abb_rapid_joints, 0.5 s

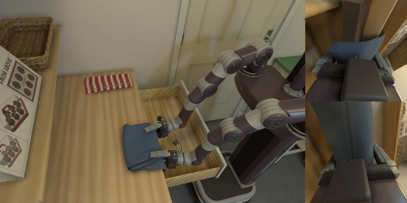R joints -6 102 34 29 -8 -75 -88, 622 -99 817, 97 23 -1, 1 1 100, 94. L joints -17 108 18 40 7 -75 88, 626 47 812, 99 -17 -2, 2 -1 100, 94. Torso joints 820. Base. Camera 813 518 1755, -22 -66 -72, -97 24 7
T_ROB_R: MoveAbsJ [-6.2,101.5,34.0,29.5,-7.6,-74.7,-88.3], vmax, fine, tool0;
T_ROB_R: g_MoveTo 94.0;
T_ROB_L: MoveAbsJ [-16.8,108.0,17.6,40.4,7.4,-74.9,87.8], vmax, fine, tool0;
T_ROB_L: g_MoveTo 94.0;
Set_torso [819.5];
Set_base [0.0,0.0,0.0];

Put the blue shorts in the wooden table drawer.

T_ROB_R: MoveAbsJ [-6.3,101.6,33.9,29.7,-7.5,-73.8,-88.5], vmax, fine, tool0;
T_ROB_L: MoveAbsJ [-16.8,107.8,17.6,40.6,7.5,-73.9,87.7], vmax, fine, tool0;
Set_base [0.2,0.0,0.0];
